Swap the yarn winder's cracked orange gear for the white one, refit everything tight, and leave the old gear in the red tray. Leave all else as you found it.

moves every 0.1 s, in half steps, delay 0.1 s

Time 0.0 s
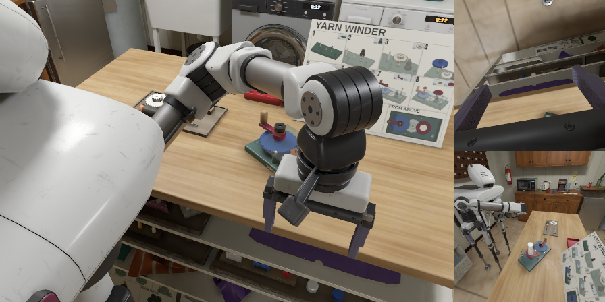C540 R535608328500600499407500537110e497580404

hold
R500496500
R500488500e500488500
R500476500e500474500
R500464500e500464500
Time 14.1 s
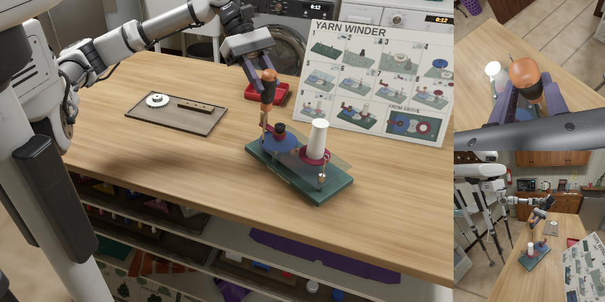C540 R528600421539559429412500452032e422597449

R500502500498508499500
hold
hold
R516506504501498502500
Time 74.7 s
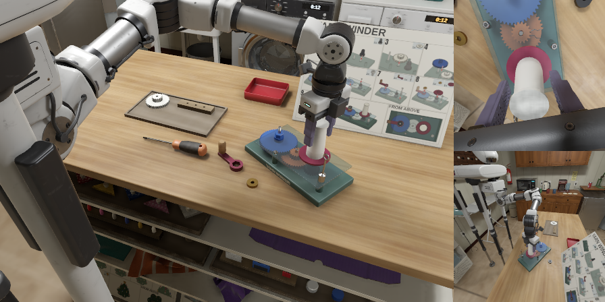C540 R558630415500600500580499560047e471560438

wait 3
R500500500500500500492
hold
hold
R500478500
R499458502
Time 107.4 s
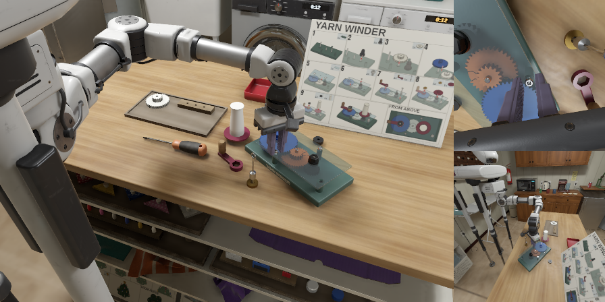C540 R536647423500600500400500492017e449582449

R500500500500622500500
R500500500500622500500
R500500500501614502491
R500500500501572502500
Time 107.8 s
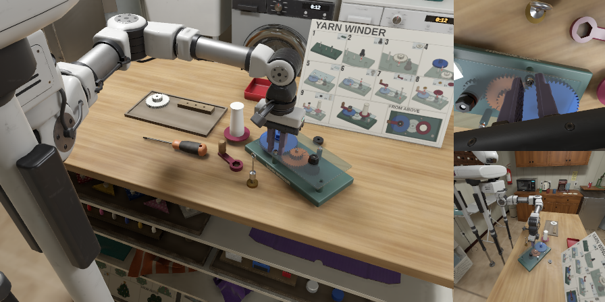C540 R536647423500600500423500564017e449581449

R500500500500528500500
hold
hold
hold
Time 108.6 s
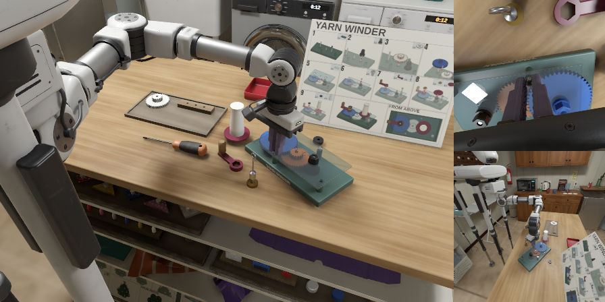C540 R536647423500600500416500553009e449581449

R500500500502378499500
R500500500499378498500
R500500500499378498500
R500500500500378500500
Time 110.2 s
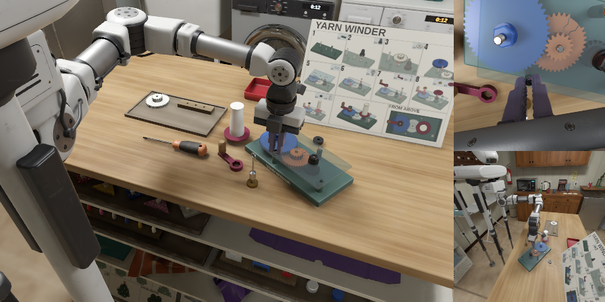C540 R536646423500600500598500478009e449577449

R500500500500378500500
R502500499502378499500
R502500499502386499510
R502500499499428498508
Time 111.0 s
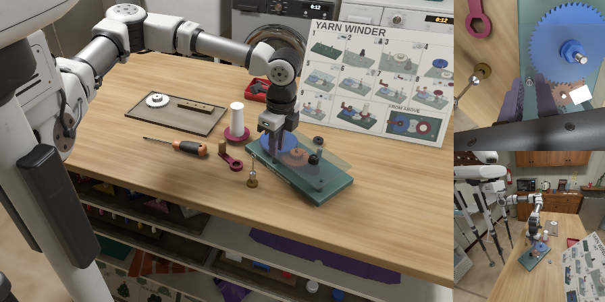C540 R536646423500600500563500578017e450576448

R500500500
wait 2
R500500500500550500500
R500500500500600500500
R500500500500620500500
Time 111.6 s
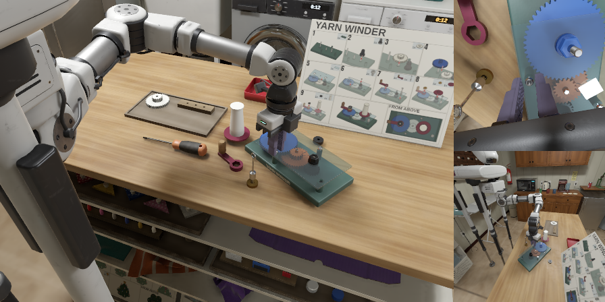C540 R536646423500600500591500541017e450576448

R500500500500622500500
R500500500500622500500
R500500500500622500500
R500500500501622502500
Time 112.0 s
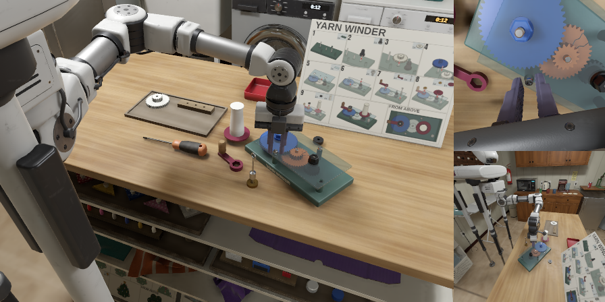C540 R536646423501600500589500454017e449576448

R500500500501622502500
R500500500500622500500
R500500500498622501500e498508501
R500500500500622500500
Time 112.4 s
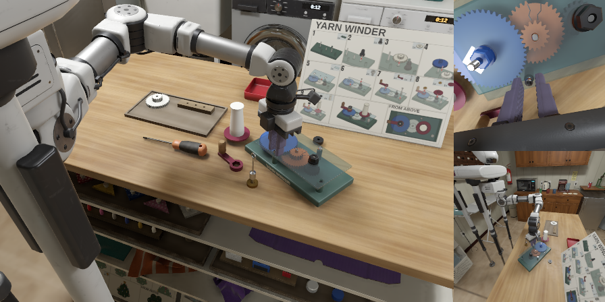C540 R536646423500600500530500405017e450577448

R500500500500622500500
R500500500500622500500
R500500500501622502500
R500500500501622502500
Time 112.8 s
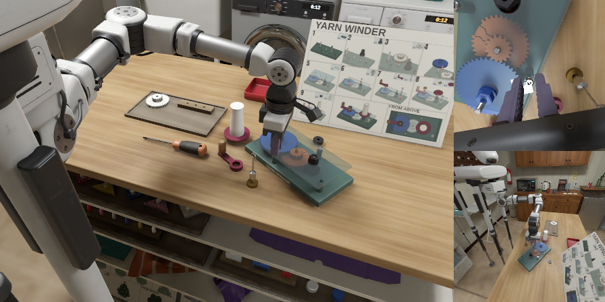C540 R536646423500600501435501424017e449577448

R500500500501622502500
R500500500498622501500
R500500500498622501500
R500500500500622500500
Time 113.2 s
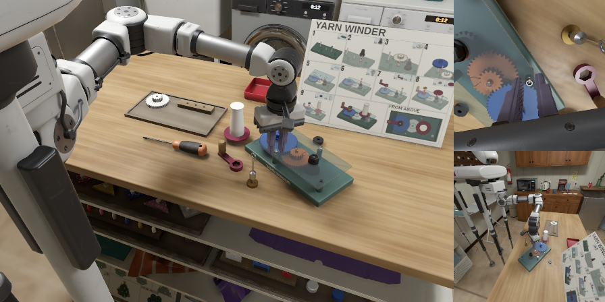C540 R536646423500600500400500492017e449577449

R500500500500622500500
R500500500501622502500
R500500500501614502491
R500500500500572500500
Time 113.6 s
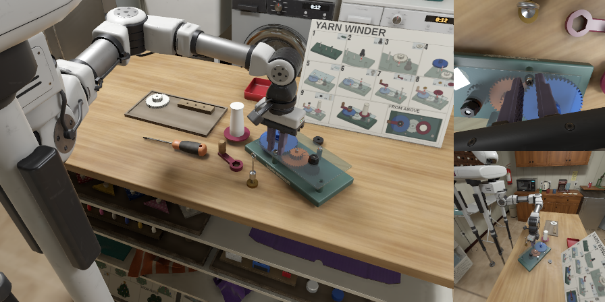C540 R536646423500600500430500572017e450577448

R500500500500526500500
R500500500500504500500
R502500499500500500497
hold
R502500499500492500500
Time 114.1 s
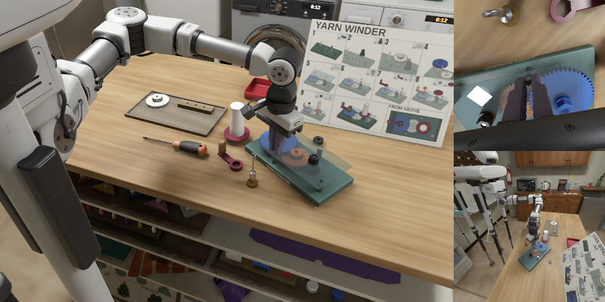C540 R536646423500600500439500580009e449578448

R502500499500454500500e502504499
R502500499500412500500
R502500499499390498500
R502500499501384498500e500500500
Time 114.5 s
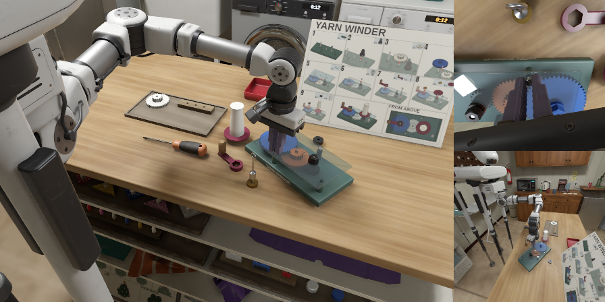C540 R536646423500600500412500547009e449578448

R500500500502384499500
R502500499500386500500
R502500499499386498500
R502500499499388498500e500502500
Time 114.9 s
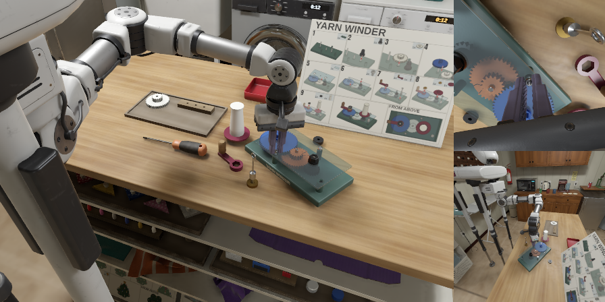C540 R536646423500600500406500465009e450577448

R500500500499388498500
R500500500500386500500
R500500500500386500500e502500499
R500500500502386499500
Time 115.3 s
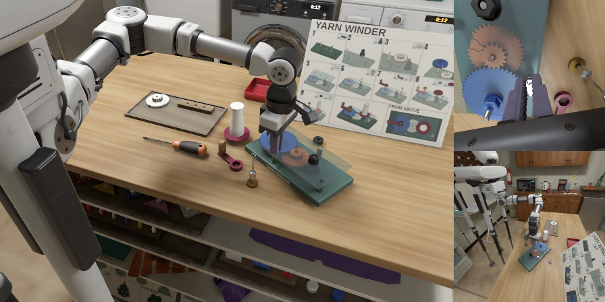C540 R536646423500600500472500404009e450577448

R500500500501386498500
R500500500499388498500
R500500500500388500500e502502499
R500500500500386500500
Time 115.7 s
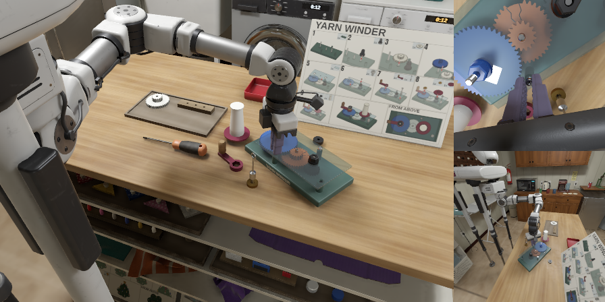C540 R536646423500600500553500415009e450577448

R500500500500386500500
R500500500500386500500
R500500500502386499500e504498499
R502500499502386499500
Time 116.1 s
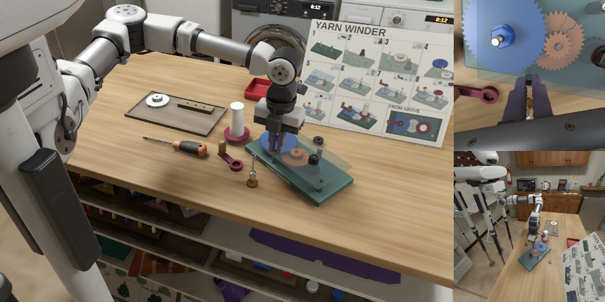C540 R536646423500600500596500472009e450576448

R502500499500388500500
R502498499500388500500
R500496500500386500500e498498501
R500496500501394498500
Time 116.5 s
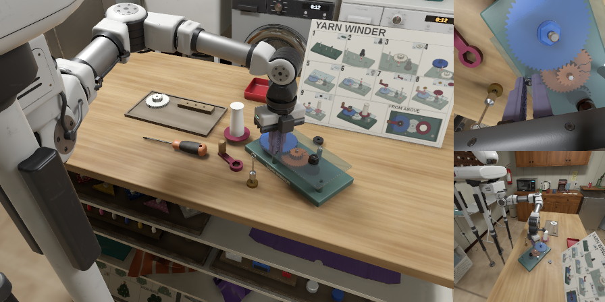C540 R536646423500600500579500561009e450575448

R500498500499432498500
hold
R500500500500496500500
hold
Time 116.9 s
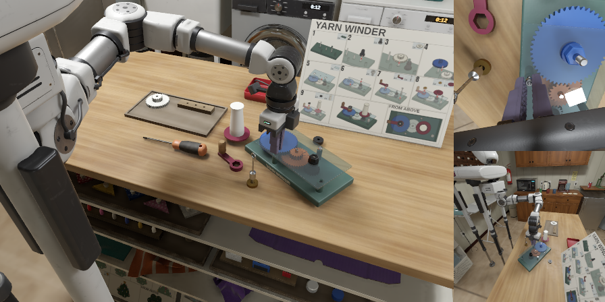C540 R536645423501600500557500582009e449575448

hold
R500504500
R500506500500500500510
hold
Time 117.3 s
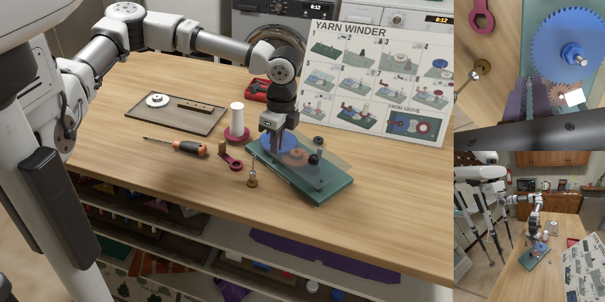C540 R536646423501600500557499582009e449575448

hold
hold
hold
hold
R500488500
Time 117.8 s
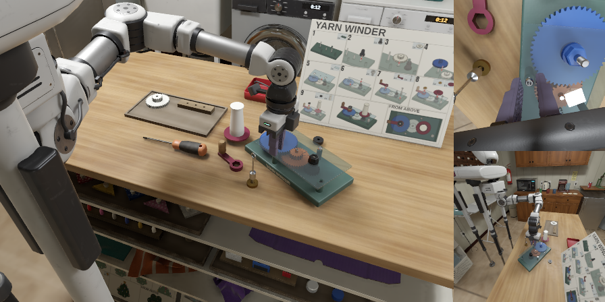C540 R536646423501600500557499582019e450575448

R500478500500506500500
R502478499500530500503
R504484501501560502500
R511488501501588502500
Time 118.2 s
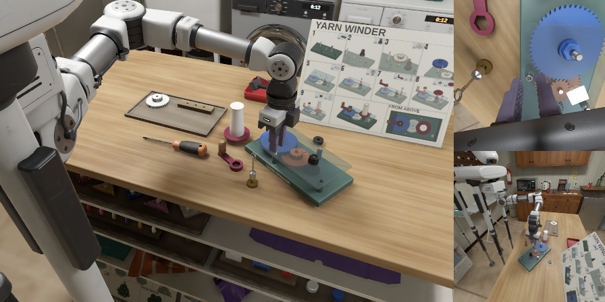C540 R536642423500600500574499567022e450573448

R517488502500604500500
R521490503500612500500
R521494503500614500500
R521496503500616500500
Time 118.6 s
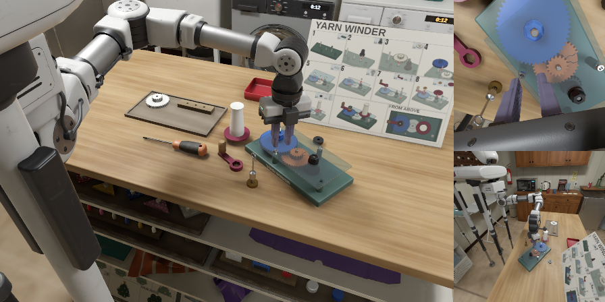C540 R540640424500600500600500504022e453574447

R521496503500616500500
R521496503501614502500
R523498500500614500500
R523498502500614500500
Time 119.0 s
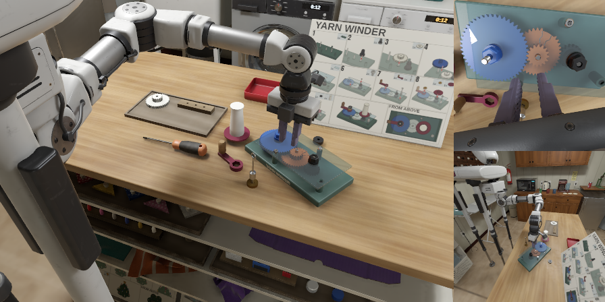C540 R544639424500600500569500428022e457575446

R521498503500614500500
R521498503500616500500
R521500503500616500500
R523500502500614500500
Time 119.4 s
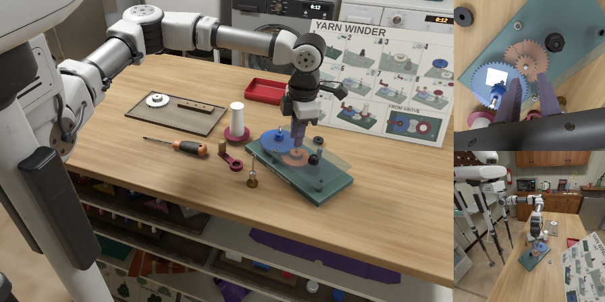C540 R549639425500600500492500400022e461576445

R523500502500614500500
R521500503500616500500
R521500503500616500500
R522500505500614500500
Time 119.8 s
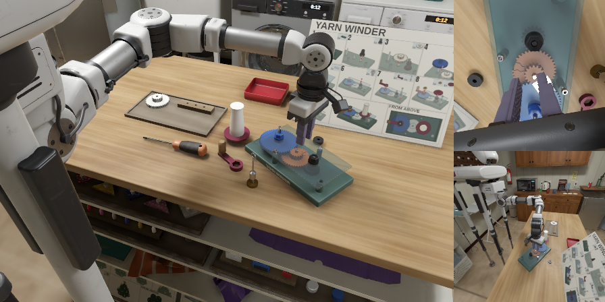C540 R554639425500600500414500449022e466577443

R523500502500614500500
R521500503500614500500
R521500503502614499500
R521502503502616499500
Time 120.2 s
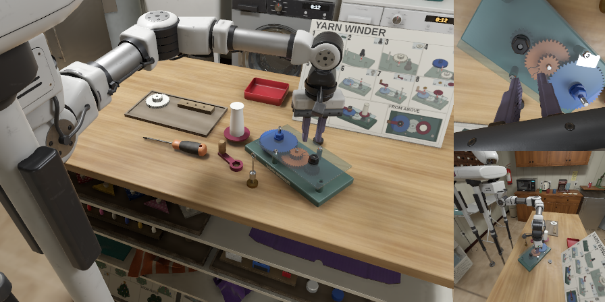C540 R558639426500600500402500520022e470578441

R521504503501616502500
R521504503501614502500
R521504501500608500500
R515506502500590500500
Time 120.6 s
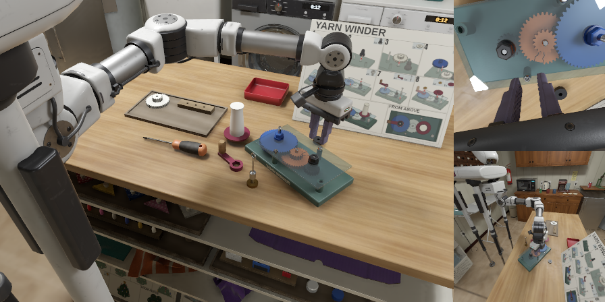C540 R563640426500600500458500591022e474579439

R511508501500566500500
R504506501500536500500
hold
hold
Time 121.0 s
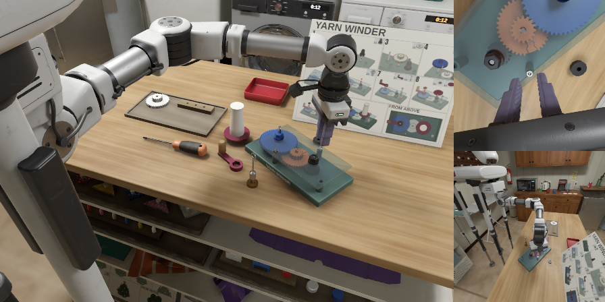C540 R565641426500600500488500599022e475580438

hold
R500516500500500500497
R498530501
R498532501
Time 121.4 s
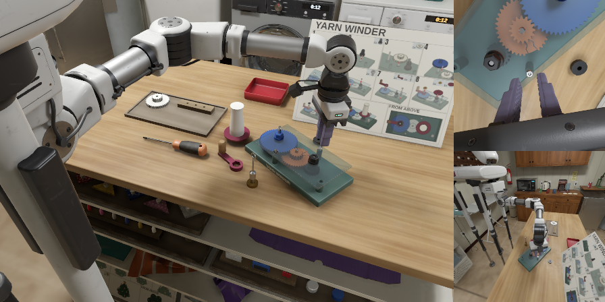C540 R565643426500600500488500599022e475581438

R501522502
R500512500
hold
hold
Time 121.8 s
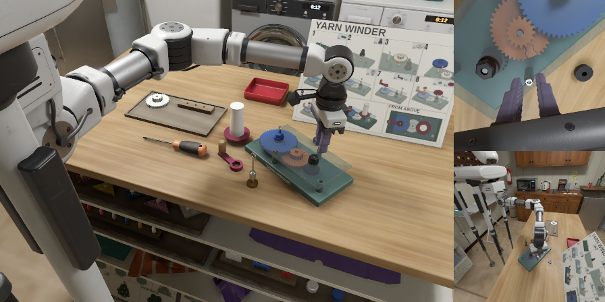C540 R564647427500600500488500599019e475583439

R500500500500500500489
hold
hold
hold
hold
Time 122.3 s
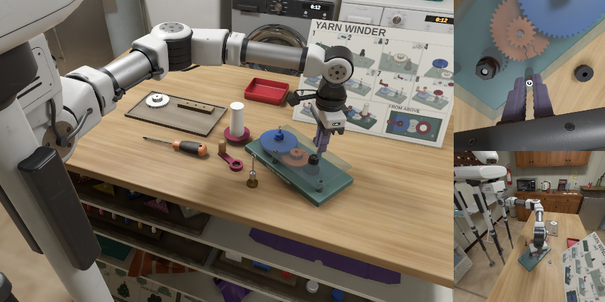C540 R564647427500600500488500599010e475583439

hold
R500500500500500500497
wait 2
R500500500500452500500
R500500500500404500500
R500500500500384500500
R500500500500382500500
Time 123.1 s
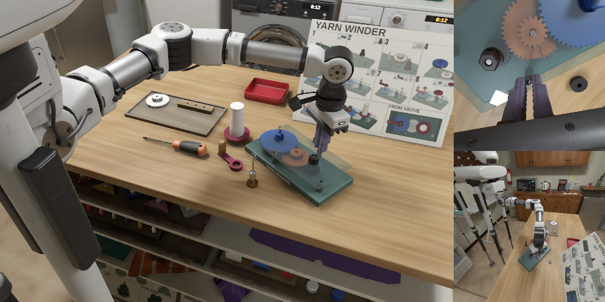C540 R564647427500600500446500584010e475582438

R500500500500382500500
R500500500501382498500
R500500500501382498500
R500500500500384500500
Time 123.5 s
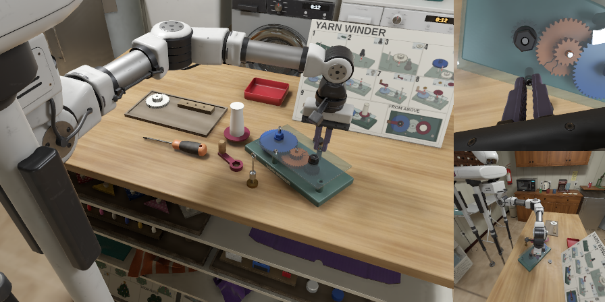C540 R564647427501600501401500513010e475582439

R500500500498384501500e500506500
R500500500499382498500
R500500500499382498500
R500500500500382500500
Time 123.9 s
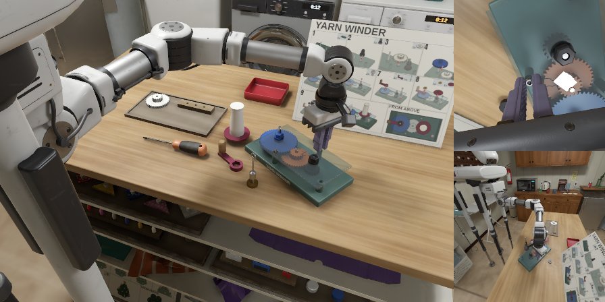C540 R564647427500600500433500426010e475582439

R500500500500382500500
R500500500500382500500
R500500500499382498500
R500500500502382499500
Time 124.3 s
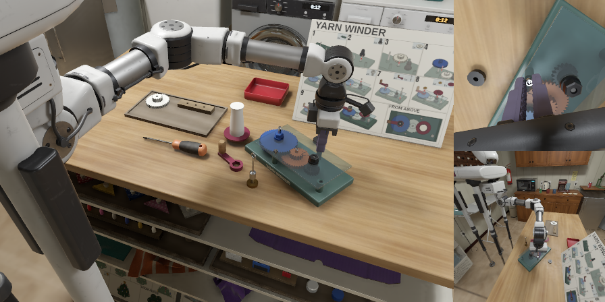C540 R564647427500600500503500400010e475581439

R500500500500384500500
R500500500500384500500e500504500
R500500500500382500500
R500500500502382499500
